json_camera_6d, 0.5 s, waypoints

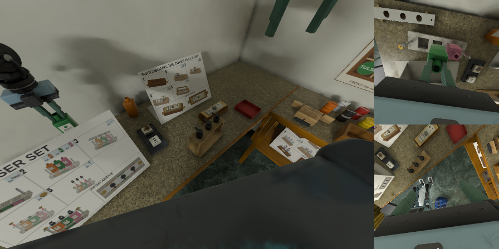R 251 -229 300, 0 64 77, 97 -20 16, 110. L -490 -34 474, 0 65 76, 82 -43 37, 22. Base. Head -15 50. Camera 582, 0 -64 -77
{"right": {"position": [0.251, -0.229, 0.300], "rotation": [-0.257, -0.743, 0.618, 0.966, -0.197, 0.165], "gripper": 0.110}, "left": {"position": [-0.490, -0.034, 0.474], "rotation": [-0.569, -0.626, 0.534, 0.822, -0.430, 0.373], "gripper": 0.022}, "base": [0.000, 0.000, 0.000], "head": [-0.261, 0.874]}

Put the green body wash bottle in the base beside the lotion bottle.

{"right": {"position": [0.252, -0.228, 0.300], "rotation": [-0.257, -0.742, 0.619, 0.966, -0.197, 0.165], "gripper": 0.110}, "left": {"position": [-0.489, 0.002, 0.515], "rotation": [-0.569, -0.627, 0.531, 0.822, -0.430, 0.373], "gripper": 0.000}, "base": [0.000, 0.000, 0.000], "head": [-0.261, 0.874]}
